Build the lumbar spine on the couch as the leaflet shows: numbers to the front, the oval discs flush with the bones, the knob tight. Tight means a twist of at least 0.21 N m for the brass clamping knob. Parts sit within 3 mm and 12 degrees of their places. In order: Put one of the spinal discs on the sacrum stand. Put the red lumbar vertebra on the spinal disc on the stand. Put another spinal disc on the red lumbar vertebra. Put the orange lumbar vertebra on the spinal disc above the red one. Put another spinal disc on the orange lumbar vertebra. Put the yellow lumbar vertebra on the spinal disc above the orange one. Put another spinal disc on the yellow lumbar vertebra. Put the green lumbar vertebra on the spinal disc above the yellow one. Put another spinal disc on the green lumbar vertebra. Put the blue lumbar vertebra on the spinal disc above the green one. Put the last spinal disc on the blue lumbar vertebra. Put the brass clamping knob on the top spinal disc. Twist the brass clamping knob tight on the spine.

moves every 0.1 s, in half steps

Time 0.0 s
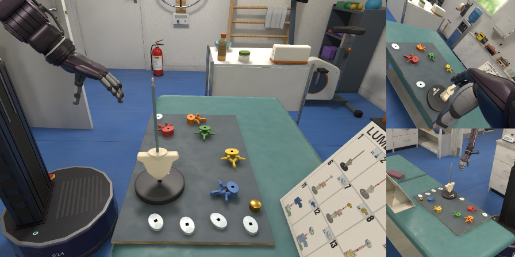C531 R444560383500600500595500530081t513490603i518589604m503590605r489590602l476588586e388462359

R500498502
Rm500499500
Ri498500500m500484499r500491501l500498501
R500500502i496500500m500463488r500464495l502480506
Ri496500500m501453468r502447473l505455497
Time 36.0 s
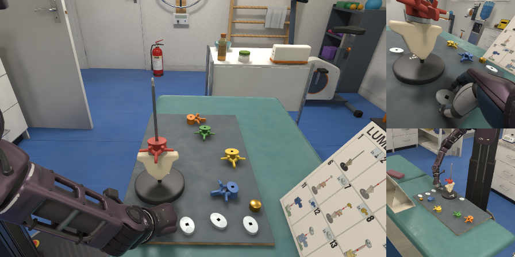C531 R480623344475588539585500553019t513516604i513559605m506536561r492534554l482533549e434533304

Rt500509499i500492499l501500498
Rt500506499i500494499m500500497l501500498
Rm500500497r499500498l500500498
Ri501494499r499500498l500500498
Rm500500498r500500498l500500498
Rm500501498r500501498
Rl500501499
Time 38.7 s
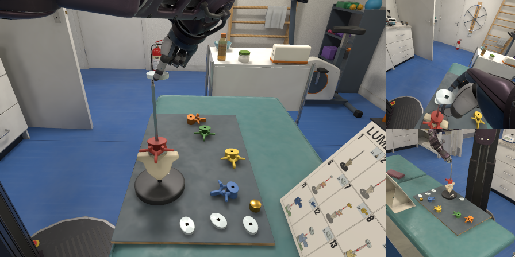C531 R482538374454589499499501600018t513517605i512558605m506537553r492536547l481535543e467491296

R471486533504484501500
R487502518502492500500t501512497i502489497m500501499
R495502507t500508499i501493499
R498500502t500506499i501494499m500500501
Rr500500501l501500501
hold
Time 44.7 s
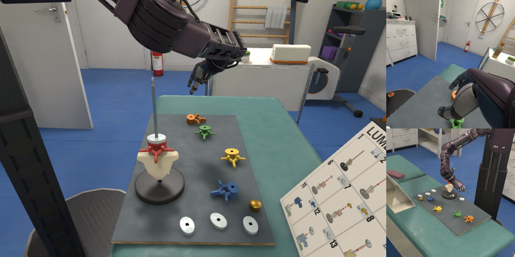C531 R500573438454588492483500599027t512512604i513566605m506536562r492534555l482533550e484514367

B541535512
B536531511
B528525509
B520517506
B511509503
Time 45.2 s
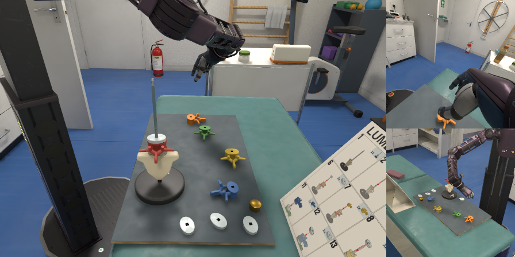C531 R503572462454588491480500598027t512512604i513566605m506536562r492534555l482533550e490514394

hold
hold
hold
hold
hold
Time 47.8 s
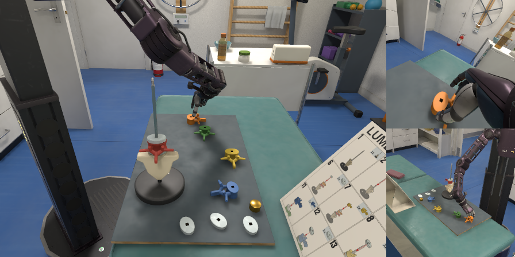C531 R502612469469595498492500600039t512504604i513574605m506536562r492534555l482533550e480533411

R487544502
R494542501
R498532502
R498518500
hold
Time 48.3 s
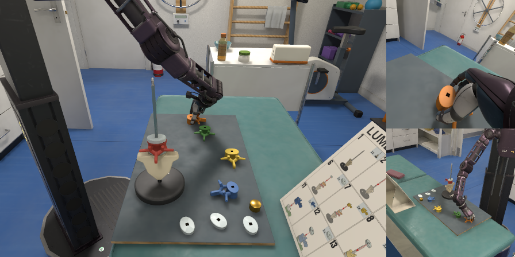C531 R501621469469595498492500600039t512504604i513574605m506536562r492534555l482533550e478536420

hold
Rt500505500i500494500
hold
Rt500505500i500494500
Rt500504500i500495500
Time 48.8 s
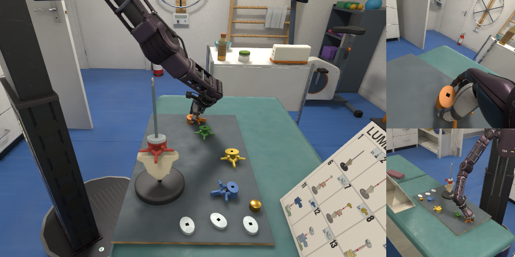C531 R501621469469595497492500600031t512509604i513569605m506536562r492534555l482533550e478536420

Rt500503500i500495500
Rt501500500i500499500
Rt501507500i501493500m500500499r500500499
Rt501514498i501486498m500500497r500500497l500500498
Rt501519497i502482497
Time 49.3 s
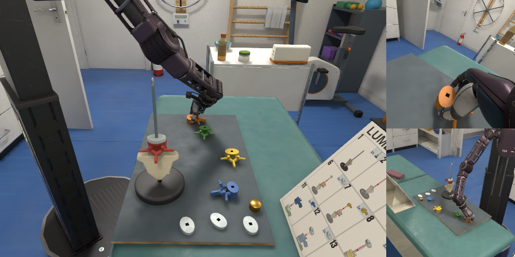C531 R501621469469595497492500600028t513511604i512566605m506536561r492534554l482533549e478536420

Rm500500497l501500498
R498500502t501519497i502480496m500500497r500500498l501501498
Rr500500498
Rm500500497r500500498l500500498
Ri502481496r500500498l500500498
R498496500
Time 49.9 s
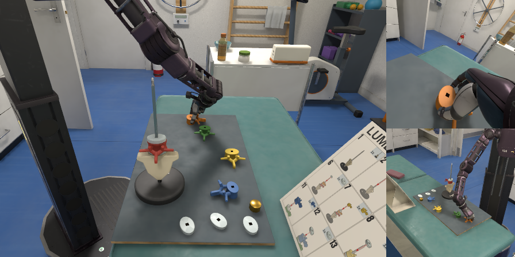C531 R501621469469595498492500600027t513511604i512566605m506536556r492534550l482533546e478536420

R500484500m500500498r500500498l500500498
R500468500500502498500
R501452494498510498500e509478430
R501440484498522500500m500501499r499501499l500501499
R502430466496532501500
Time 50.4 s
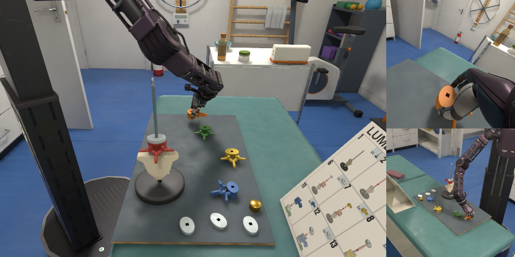C531 R501613468470595498497501600027t513511604i512566605m506536554r492534548l482534544e479532407

R505424450496536501500
R504422436494538499500
R504418425492538501500t500519497m500501499r500501499
R500418421494536501500
R501418419494536501500
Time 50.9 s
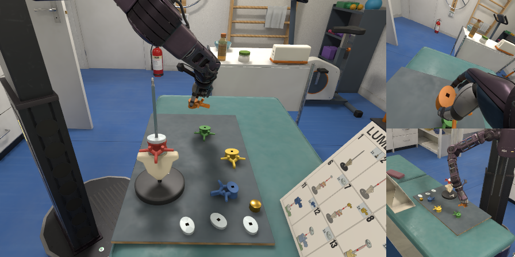C531 R503591451471596503532507595028t512511604i512566605m506538553r491535547l482535543e481512380

R497420418495536503500
R494422420495534503500
R493434436497528504500
R493450452498522502500
R493460462498518502500
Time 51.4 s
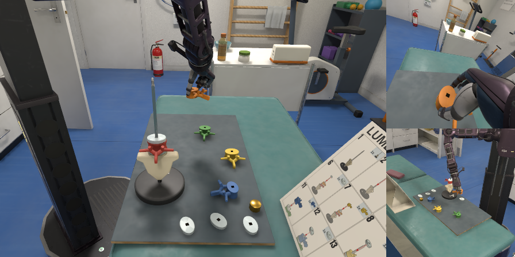C531 R502574432471595508556510582028t512511604i512566605m506538552r491536547l482535543e487477372

R491456458498520500500
R487442441500526500500
R479428425500532502500e457408478
R472422422500536502500e447406478
R466420419502540500500
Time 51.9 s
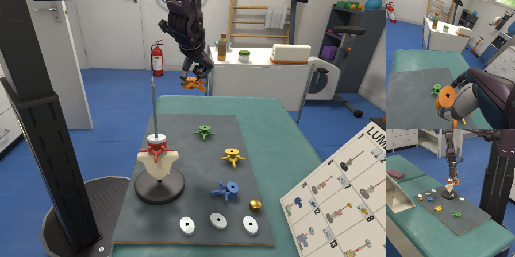C531 R499558416473595514574511567028t512511604i512566605m506538552r491536547l482535543e483453372

R464422418502540498500
R465428426503538496500
R461430426503538496500
R459436425505536497500
R455442425505538495500
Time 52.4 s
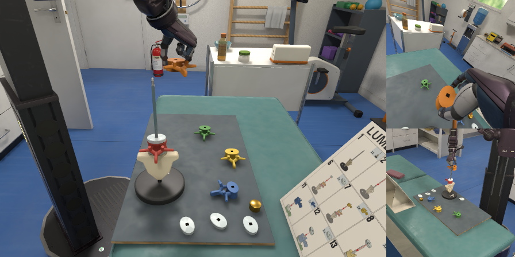C531 R490539396483595525593506537028t512511604i512566605m506538552r491536547l482535543e471431375

R453454426503538492500
R452474428503536492500
R458490431503532494500
R469508448500522498500
R483516468500512500500
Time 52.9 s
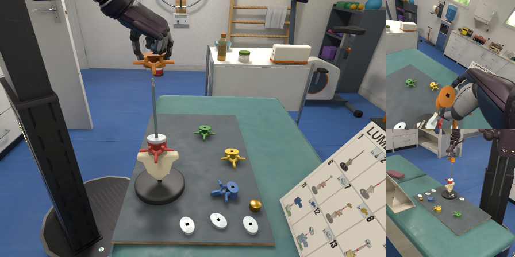C531 R479533378498595531600500508028t512511604i512566605m506538552r491536547l482535543e464428373

R494514487
hold
R499500504498500500500
hold
hold
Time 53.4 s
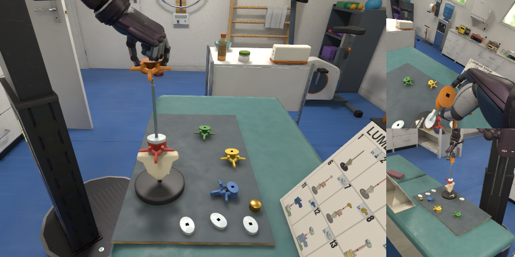C531 R479535376498595531600500506028t512511604i512566605m506538552r491536547l482535543e464430371

R500500502
R502510500
R502522500
R502530500
R500532502t502519497l500501500
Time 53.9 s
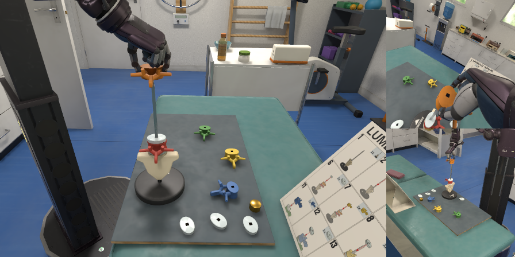C531 R479539375498595531600500506028t512511604i512566605m506538552r491536547l482535543e465434369

R500540502
R499550504
R500570502
R502588502
R502600502498498500500
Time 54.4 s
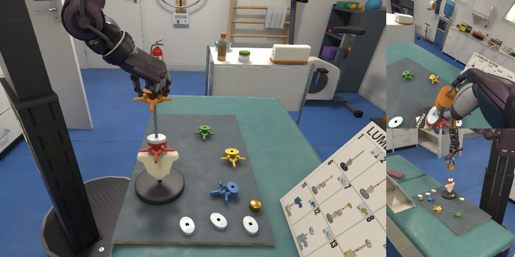C531 R479552375498595531600500506028t513511604i512565605m506538552r491536547l482535543e471450364

R502600502e548614503
R500592502e548610515
R499576504e534590514
R499552504e514558511
R500530502t500515498i502486498e509536506
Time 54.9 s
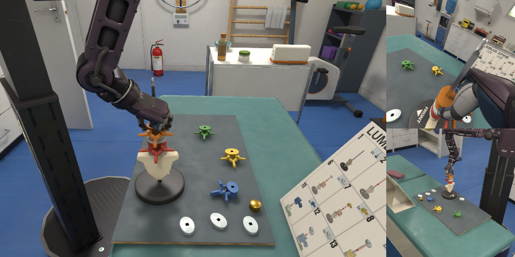C531 R479576375498595531600500507028t513511605i512565605m506538552r491536547l482535543e480475366

R500514502t500505500i501495500
R500504502t500499500i500501500
Rt500497500i499503500
Rt500495500i499505500
Rt500495500i500506500m500499504r500500503l500498502
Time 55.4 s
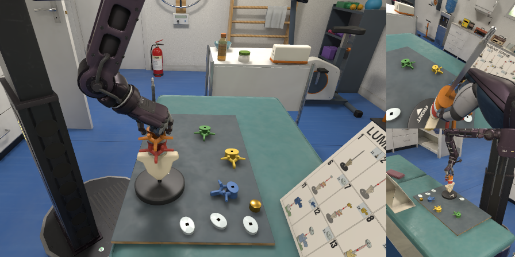C531 R479578375498595531600500507034t513507605i512569605m506538552r491536547l482535543e480477366

Rt500498500m500499505r500499503l500499502
Ri501502500m500500505r500498506l500499503
Rm500500505r500500503
Rm500500504r500500503l501498503
Rm500499504r500500502l501498503
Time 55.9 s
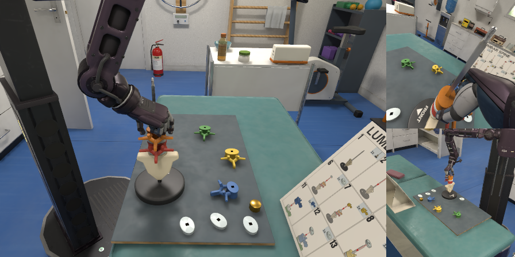C531 R479578375498595531600500507037t513505605i513573605m506537560r492535553l482533547e480477366

Rl501499503
Rr500500502
Rr500500501
R500492502
R498476502
R498462489
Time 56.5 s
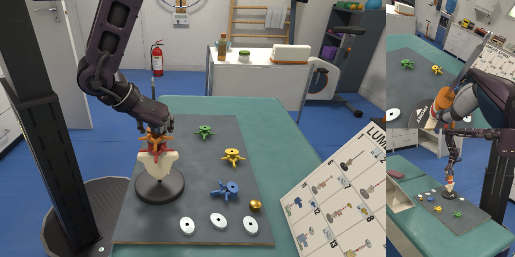C531 R479576375498595531600500507037t513505605i513573605m506536562r492534555l482532550e480475366

R500454465
R503460452
R504472456
R503484472
R500492488
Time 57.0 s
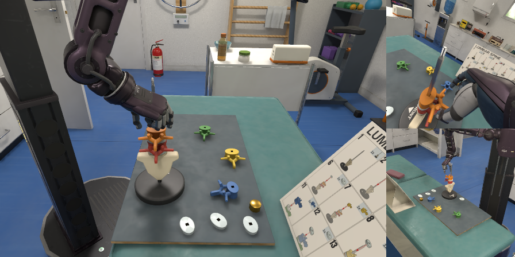C531 R480568365498595531600500507037t513505605i513573605m506536562r492534555l482532550e479467365

R500498498500500500500
hold
hold
hold
hold
B498497500
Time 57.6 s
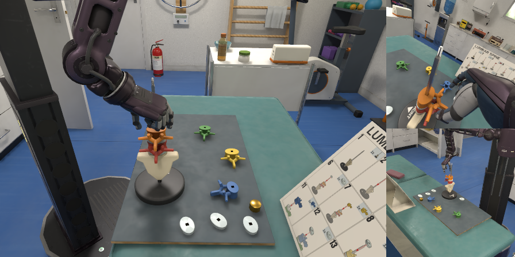C531 R480567365498595531600500507037t513505605i513573605m506536562r492534555l482532550e479468365

B491489500
B482478500
B473468500
B467460500
B463456500
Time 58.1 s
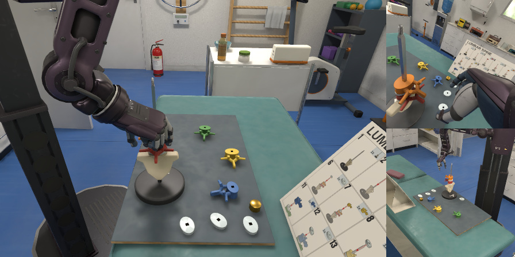C531 R481568345498595531600500507037t513505605i513573605m506536562r492534555l482532550e480468348

B463455500
B464457500
B469463500
B476471500
B485482500
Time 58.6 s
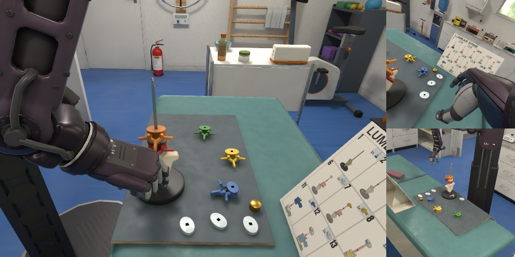C531 R481568318498595531600500507037t513505605i513573605m506536562r492534555l482532550e480467321

hold
hold
hold
hold
hold
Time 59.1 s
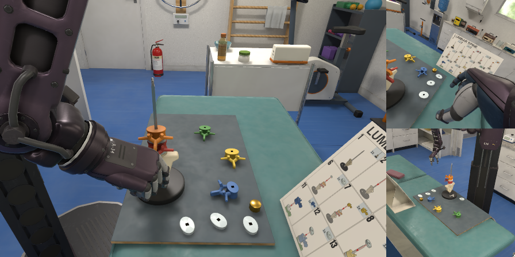C531 R481567319498595531600500507037t513505605i513573605m506536562r492534555l482532550e481467319

hold
hold
hold
hold
hold
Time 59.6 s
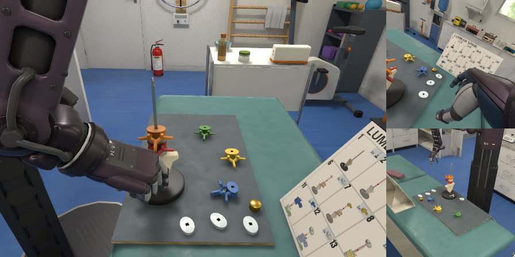C531 R481567318498595531600500507037t513505605i513573605m506536562r492534555l482532550e481468319

R502500500i500499500
R513500498502498500500t500504500i500495500
R529504497506498501500
R556514506510498502500t500504500
R580526521510498502500i500497500
